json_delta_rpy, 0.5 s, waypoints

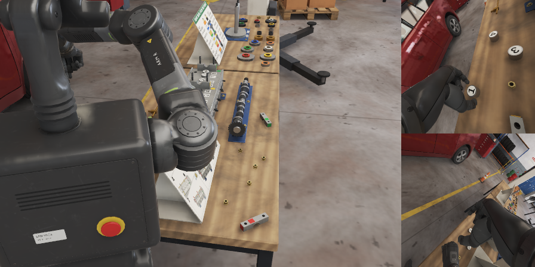R 607 71 347, 0 0 -100, 100 0 0, 40, tips 15 9 124, 15 85 125, 6 43 74, -10 41 66, -21 39 60. L 555 -23 37, 0 0 -100, -97 -25 0, 29, tips 15 -17 124, 15 -76 126, 6 -44 74, -10 -40 66, -22 -39 60. Base. Camera -573 -122 860, 82 -17 -55, -21 -98 -1

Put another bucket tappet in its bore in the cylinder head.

{"right": {"position": {"x": 0.4, "y": 0.5, "z": 0.2}, "rotation": {"roll": 0.3, "pitch": 0.1, "yaw": 0.0}, "grip": 0.42, "thumb": {"thumb_x": 0.1, "thumb_y": -0.4, "thumb_z": 0.0}, "index": {"index_x": 0.0, "index_y": 0.2, "index_z": 0.0}, "middle": {"middle_x": -0.2, "middle_y": -0.2, "middle_z": -0.2}, "ring": {"ring_x": 0.0, "ring_y": 0.1, "ring_z": 0.1}, "little": {"little_x": 0.2, "little_y": 0.0, "little_z": 0.0}}, "left": {"position": {"x": 0.4, "y": 2.0, "z": -8.0}, "rotation": {"roll": 0.1, "pitch": 0.3, "yaw": 0.1}, "grip": 0.17, "thumb": {"thumb_x": 0.1, "thumb_y": -7.5, "thumb_z": 0.0}, "index": {"index_x": 0.2, "index_y": 11.1, "index_z": 0.1}, "middle": {"middle_x": -0.1, "middle_y": 0.0, "middle_z": -0.4}, "ring": {"ring_x": -0.1, "ring_y": -0.1, "ring_z": -0.5}, "little": {"little_x": -0.1, "little_y": 0.0, "little_z": -0.4}}, "base": {"forward": 0.5, "left": 0.5, "turn_left": 0.0}}
